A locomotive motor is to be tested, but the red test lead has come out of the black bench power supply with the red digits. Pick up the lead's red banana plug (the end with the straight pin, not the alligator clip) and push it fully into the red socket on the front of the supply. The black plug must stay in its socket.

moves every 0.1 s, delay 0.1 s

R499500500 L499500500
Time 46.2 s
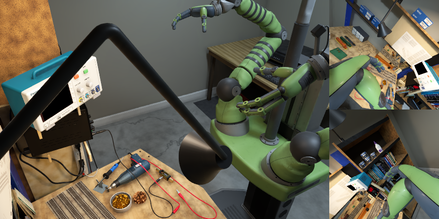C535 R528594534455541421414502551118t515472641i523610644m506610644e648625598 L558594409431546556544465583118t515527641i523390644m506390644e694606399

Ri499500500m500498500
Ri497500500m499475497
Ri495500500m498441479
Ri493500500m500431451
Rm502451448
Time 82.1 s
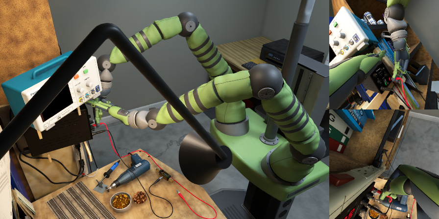C535 R432676478506558419463577552000t514538645i513557644m506534573e525593540 L443672467441578522573563472036t563378585i527338612m504317606e572597423

Rm501500496
R496499498
Lm502538536
hold
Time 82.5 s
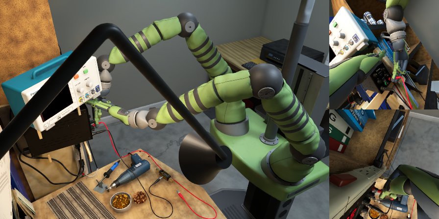C535 R431676478506559419463576553000t515542646i515557645m506534572e525593539 L444672467441578522573563472036t563378585i527338612m504317606e573597423

hold
R498498499500504501500t503524495i504469485 L503521498
R500498498500507501500t503520496i504472487
R502497498500510501500t502518497i503474488 L503521498
R503498498499510501500t502517497i504476489
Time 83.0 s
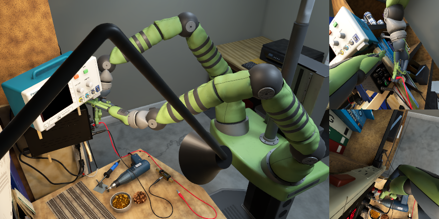C535 R432676477502559419465576555000t516541646i513556645m507534572e527592539 L443672466441578522572563472036t563378585i527338612m504317606e572597423

R502498498500509501500t501516497i504477490m500500496 L503521499
R502499498500508500500t501515497i505478490
Rt500514498i504479491
hold
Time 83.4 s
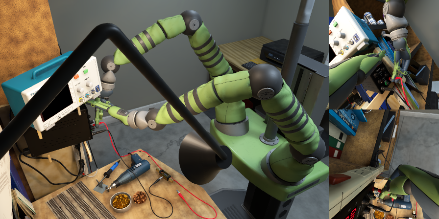C535 R432676477493559419472576558000t516540645i514556645m506533571e529590538 L443672466441578522572563472036t563378585i527338612m504317606e572597423

Rt500513498
hold
Ri504480491m501501497
Rt500510499i503485494
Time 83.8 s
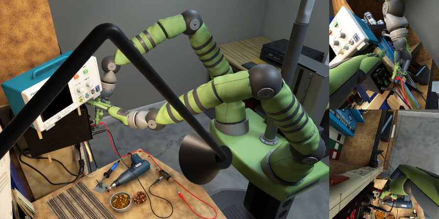C535 R432676477492558419472576558000t516540645i514556645m506533571e529590538 L443672466441578522572563472036t563378585i527338612m504317606e572597423

Rt500503500i501495498m500500499
Rt500499500i499500500m500499500
Rt500499500i499501500
Rt500498500i500501499m500500499
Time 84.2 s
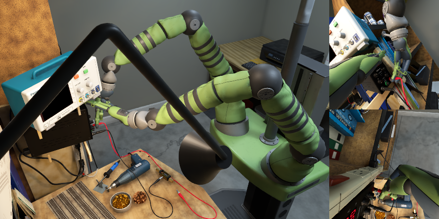C535 R432675477492558419472576558000t517539646i514558645m506533571e529590538 L443672466441577522572563472036t563378585i527338612m504317606e572597423

Rt499498500i500501499
R501499500t499492501i501504499m500500501
Rt498482501i501509499m500501504
Rt499480501i502513499m500500506
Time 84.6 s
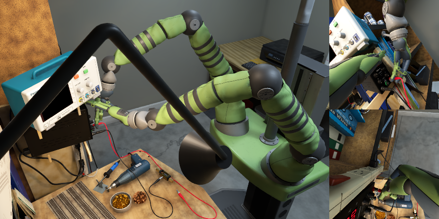C535 R432675477492558419472576558000t517535646i514562644m506532572e529590538 L443672466441577522572563472036t563378585i527338612m505317606e572597423

Rt498484500i501508499m500501505
Ri500501500m500502505
Ri500496501m501500503 Lm500537536
Ri500495501m501500503
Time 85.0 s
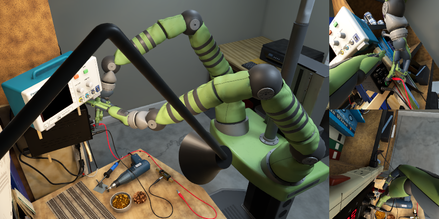C535 R432675477492558419472576558019t516518647i515571643m506533578e530590538 L443672466441577522572563472036t563378585i527338612m505317606e572597423

Ri500496500m501501503
Rm500501502
R500502502m500501503
R499504504t498501499i500497500m500501503
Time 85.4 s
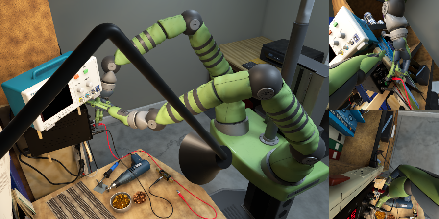C535 R432675477492558419472576558017t517517647i515566644m506532579e529590538 L443672466441578522572563472036t563378585i527338612m504317606e572597423

R501504505t499503499i501497499m500501502
R503501505t499502499i500498500m500501502
R504498505t499502499i500495500m500501502
R504497505i500496501
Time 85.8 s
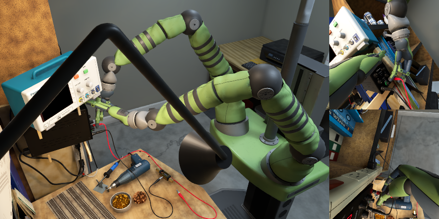C535 R432676479492558419472576558010t517523647i515563644m506533580e530590539 L443672466441578522572563472036t563378585i527338612m504317606e572597423

R503498503t499501499i500499500
Rt499498499i500498500
hold
R501499500
hold
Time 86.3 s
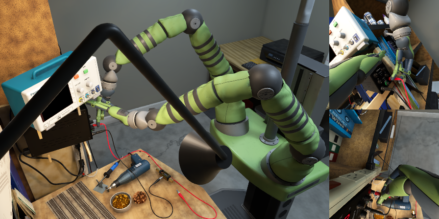C535 R433676480492558419472576558006t517526647i515559644m506534581e530590540 L443672466441577522572563472036t563378585i527338612m504317606e572597423

Rt499499499i500498500
R502500500m500500502
R502501501t499502498i500497500
Rt499505498i500494500
Rt498505498
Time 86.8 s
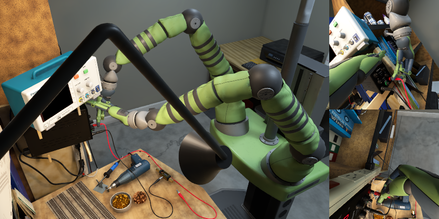C535 R433676480492558419472576558000t518532646i515556644m506534582e530589540 L443672466441578522572563472036t563378585i527338612m504317606e572597423

Rt498500498i500497499
Rt498504499i500493497m500500499
Rt499510499i501486494m500500497
Rt500516498i502481492
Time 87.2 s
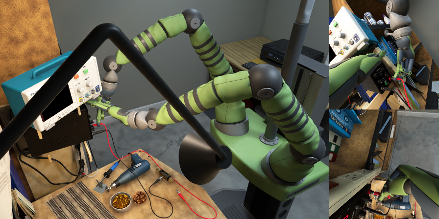C535 R433676480492558419472576558000t517534646i515555644m506535582e530589540 L443672466441577522572563472036t563378585i527338612m504317606e572597423

Ri502482492m500500496
Rt500518498i503482492m501500496
Rt499512499i502487495
Rt499508500i501491497m500500496
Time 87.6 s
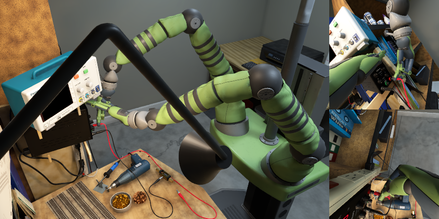C535 R433676480492558419472576558000t517534646i516554644m507535579e530589540 L443672466441577522572563472036t563378585i527338612m504317606e572597423

Rm500500496
Rt499510499i501489496m500500496
R501498499t500516498i502485494m500500496
Rt500517498i502484493
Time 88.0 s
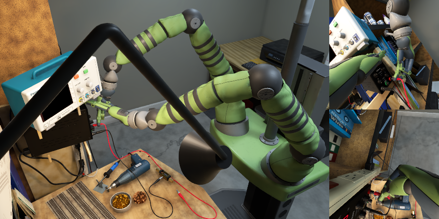C535 R433676480492558419472576558000t517534646i515554644m506535578e530589540 L443672466441577522572563472036t563378585i527338612m504317606e572597423

R499498498m500500496
R498498498m500500496
R496498497
R496498497t501520498i503480492m500500496
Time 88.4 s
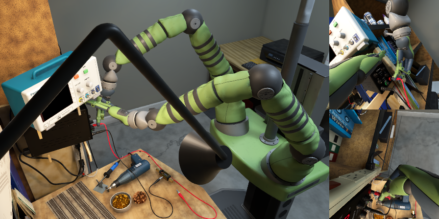C535 R433676480492559419472576558000t516535646i514555644m506535577e530590540 L443672466441578522572563472036t563378585i527338612m504317606e572597423

Rt502523497i504477490
Rt502527496i504474488
Rt503530495i504471485m501500496
Rt503533493i502468482 L504521499
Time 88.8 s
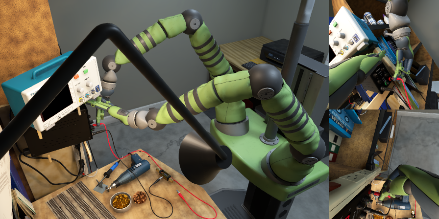C535 R432676480492559419472576558000t515536646i518555645m506535576e530590539 L443672467441578522572563472036t563378585i527338612m503317606e572597423

Rt504535493i502466481m501500496
hold
Rt505535493 Lm502538536
R498499497i505467482m500500496
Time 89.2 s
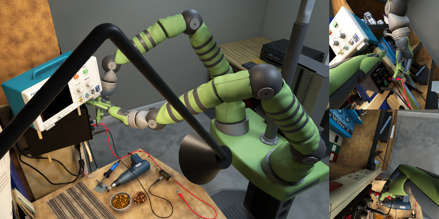C535 R432676480492559419472576558000t515536646i515555644m507535576e530590539 L443672466441578522572563472036t563378585i527338612m504317606e572597423

hold
R497498497
hold
R496498496 L505521499
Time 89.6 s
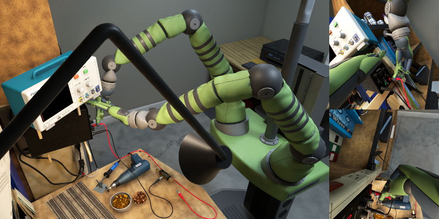C535 R432676479492559419472576558000t515536646i514555644m506534575e529590539 L443672467441578522572563472036t563378585i527338612m504317606e572597423

R495498496
hold
hold
hold
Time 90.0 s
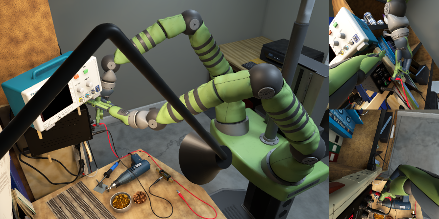C535 R432676479493559419472576558000t515536646i514555644m506534575e529590539 L443672467441578522572563472036t563378585i527338612m504317606e572597423

L504521499
R495498496
R494497496 L505521500
Rt507535493i506468483
R494497495
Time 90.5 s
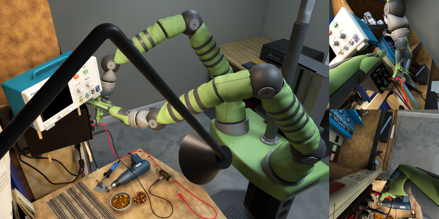C535 R432676479493559420473576558000t515536646i514555644m506534575e529590539 L444672467441578522573563472036t563378585i527338612m504317606e573597424

Rt503535492i506467482
hold
hold
Lm503538536
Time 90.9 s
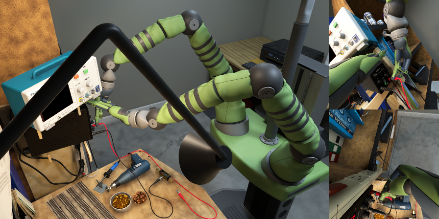C535 R431675479493559420473576558000t514537646i515555644m506535575e529591539 L444672467441578522573563472036t563378585i527338612m503317606e573597424

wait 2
R497498495t505535493m501500496
hold
R496498495
hold
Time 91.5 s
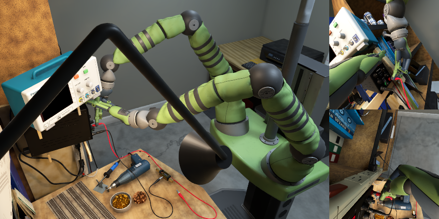C535 R431675479493559420473576558000t514537646i515555644m506535574e529591539 L444672467441578522573563472036t563378585i527338612m504317606e573597424

hold
R497498495t506533493i505468483 L503521498
R498499496t506530494i504470484
R500499496t506529495i504472486 L502521498
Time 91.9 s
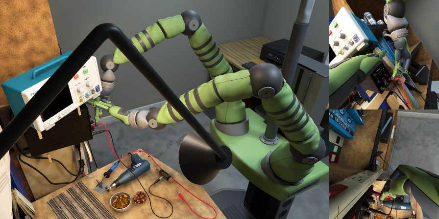C535 R431675479493559420472576558000t514536645i515555644m507535574e529591539 L444672467441578522573563472036t563378585i527338612m504317606e573597423

R500499497t505528496
R500498497t504527496i502473487m500500496
R500499497t504526496i502474487 L503521499
hold
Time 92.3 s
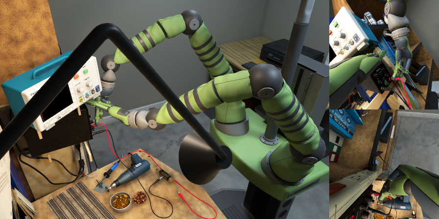C535 R431675479492559419472576558000t516536646i516555644m506535573e529590539 L443672466441578522572563472036t563378585i527338612m505317606e572597423

Ri502475488
Ri505476489m500500496 L504521499
Rt504526496
R499498498
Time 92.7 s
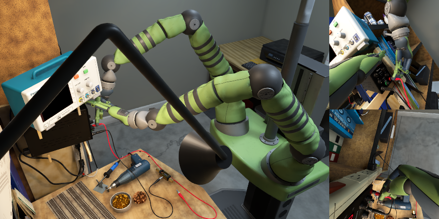C535 R432676479492559419472576558000t516536646i520554644m506534572e529590539 L443672466441578522572563472036t563378585i527338612m505317606e572597423

Ri498475488m501500496
hold
Rt505525496 Lm501538536
Rt503523496i504479491m500501496
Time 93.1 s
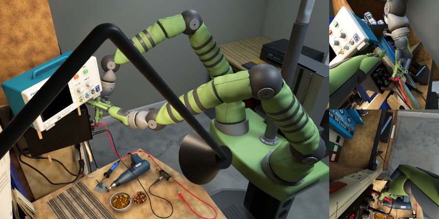C535 R431675479492559419472576558000t518536646i514553644m507534570e529590539 L443672466441577522572563472036t563378585i527338612m505317606e572597423

Rt502525496i504478490
hold
Rt501524496i504479490m500501498 Lm500538536
R501499500500501501500t501522496i504480491m500502498
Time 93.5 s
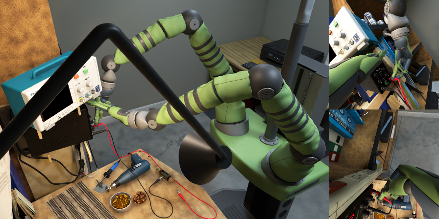C535 R431675479492559419472576558000t518536646i514553644m507534568e529590539 L443672466441577522572563472036t563378585i527338612m505317606e572597423

R503499501t501520497i504481492
R504499502500503501500t500519497i503482492
R505498503500503500500t499515498i502485494
R504498503500504500500t499509499i502491496
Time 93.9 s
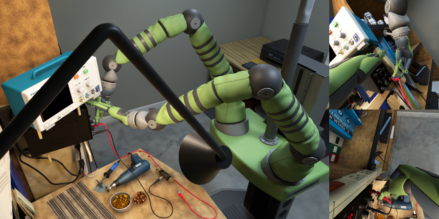C535 R432675480490558419473576559000t519536646i514553644m507536567e531589540 L443672466441577522572563472036t563378585i527338612m505317606e572597423

R503498502500503500500t498508499i502493497
R502499501 Lm500538536
Rt499508499
hold
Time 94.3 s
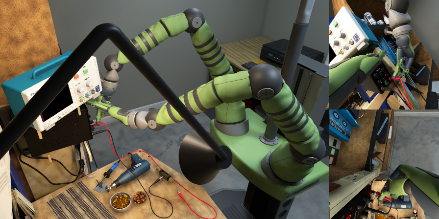C535 R433675480487558420475576559000t517535646i515555644m506536567e532589540 L443672466441577522572563472036t563378585i527338612m504317606e572597423

hold
R504499501
R507499503
R508499504499496502500
R507499504498493504500
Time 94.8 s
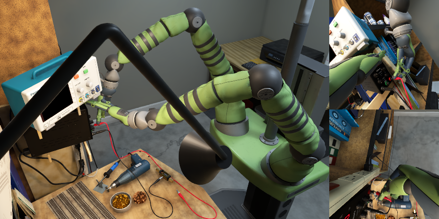C535 R434675481487558420475576559000t518535646i515555644m506536567e533588541 L443672466441577522572563472036t563378585i527338612m504317606e572597423

R504500503497489505500
R501500503497488506500
R500500502497487506500t498507500
R499500501498489505500
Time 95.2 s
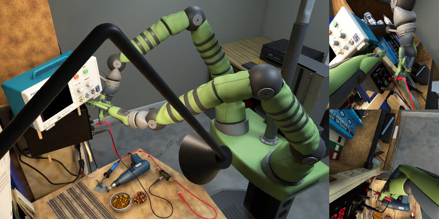C535 R435675482495555417462576553000t518535646i515555644m506536567e532588546 L443672466441577522572563472036t563378585i527338612m504317606e572597423

R500500500498493503500
hold
hold
hold
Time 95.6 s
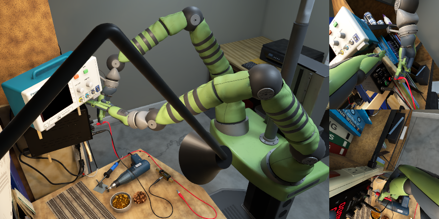C535 R435675482500553415455576548000t517535646i515554644m506536567e531589547 L443672466441577522572563472036t563378585i527338612m504317606e572597423

R501500500501502499500
R500500500502504497500
R498500499502504497500
R496499498
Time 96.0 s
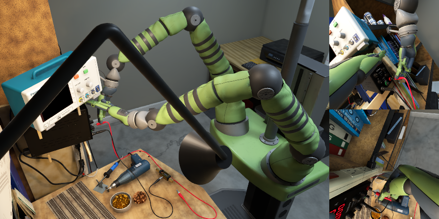C535 R435675482498555416459576550000t517535646i515554644m506536567e531589546 L443672466441577522572563472036t563378585i527338612m504317606e572597423

R494499497
R494499496
R495499496
R496499497
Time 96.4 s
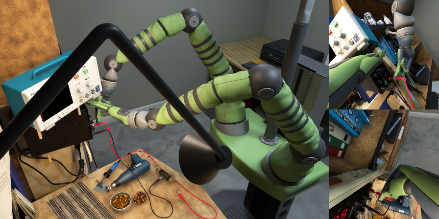C535 R432675481498555416459576551000t517535646i515554644m506536567e529590544 L443672466441577522572563472036t563378585i527338612m504317606e572597423

R498499498
R499499499
hold
hold
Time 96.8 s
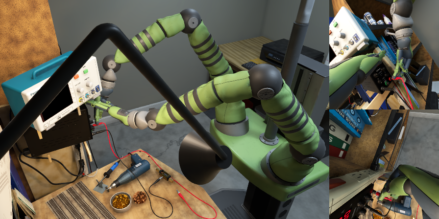C535 R431675480498555416459576551000t517535646i515554644m506536567e529590544 L443672466441577522572563472036t563378585i527338612m504317606e572597423

hold
R499499499
hold
R499499499 Lm501538536
Rt500509499i502491497
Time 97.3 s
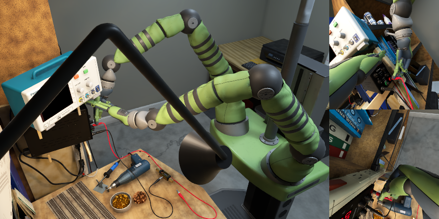C535 R431675480498555416460576551000t516535646i515554644m506536567e528591543 L443672466441578522572563472036t563378585i527338612m504317606e572597423

Rt500511499i502489496
Rt500513499i502487496
Rt500514499i501486495
Rt500511499i501489496
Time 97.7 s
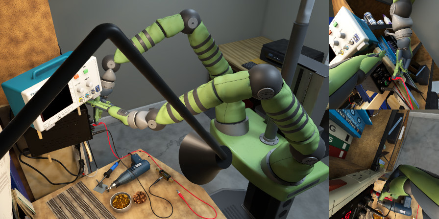C535 R431675480498555416460576551000t516535646i515554644m506536567e528591543 L443672466441578522572563472036t563378585i527338612m504317606e572597423

Rt500504500i501496499
Rt500499500i501501500
Rt500498500i501502500
Rt500498500i500502499
